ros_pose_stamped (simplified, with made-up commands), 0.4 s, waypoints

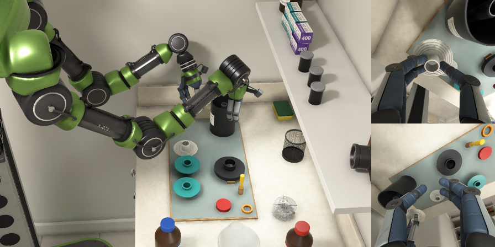R 696 -42 218, -1 -2 -100, -62 -78 2, 24, tips 0 -21 146, 12 20 147, -12 20 147. L 603 158 146, 0 0 -100, 37 -93 0, 22, tips 0 20 145, 12 -20 146, -12 -20 146. Base. Camera 104 -1242 1304, 25 72 -65, 95 -32 1
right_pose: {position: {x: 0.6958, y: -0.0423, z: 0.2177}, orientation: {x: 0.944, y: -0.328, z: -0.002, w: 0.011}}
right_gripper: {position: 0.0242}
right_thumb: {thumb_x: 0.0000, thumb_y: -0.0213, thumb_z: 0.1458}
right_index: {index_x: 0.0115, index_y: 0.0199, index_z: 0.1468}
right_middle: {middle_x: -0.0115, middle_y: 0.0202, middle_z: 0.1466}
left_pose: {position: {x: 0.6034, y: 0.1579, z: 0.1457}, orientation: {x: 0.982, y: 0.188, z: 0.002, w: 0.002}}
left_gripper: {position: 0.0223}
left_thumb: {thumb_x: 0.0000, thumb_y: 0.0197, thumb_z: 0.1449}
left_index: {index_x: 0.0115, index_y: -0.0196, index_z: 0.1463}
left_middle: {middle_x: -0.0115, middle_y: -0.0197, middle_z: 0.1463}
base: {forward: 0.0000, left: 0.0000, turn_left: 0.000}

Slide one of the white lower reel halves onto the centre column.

right_pose: {position: {x: 0.6755, y: -0.1578, z: 0.2164}, orientation: {x: 0.944, y: -0.328, z: -0.003, w: 0.011}}
right_thumb: {thumb_x: 0.0000, thumb_y: -0.0212, thumb_z: 0.1459}
right_index: {index_x: 0.0115, index_y: 0.0200, index_z: 0.1468}
right_middle: {middle_x: -0.0115, middle_y: 0.0203, middle_z: 0.1465}
left_pose: {position: {x: 0.6592, y: 0.1351, z: 0.2092}, orientation: {x: 0.982, y: 0.188, z: -0.001, w: 0.001}}
left_gripper: {position: 0.0074}
left_thumb: {thumb_x: 0.0000, thumb_y: 0.0080, thumb_z: 0.1406}
left_index: {index_x: 0.0115, index_y: -0.0092, index_z: 0.1427}
left_middle: {middle_x: -0.0115, middle_y: -0.0093, middle_z: 0.1427}
base: {forward: -0.0001, left: 0.0001, turn_left: 0.000}
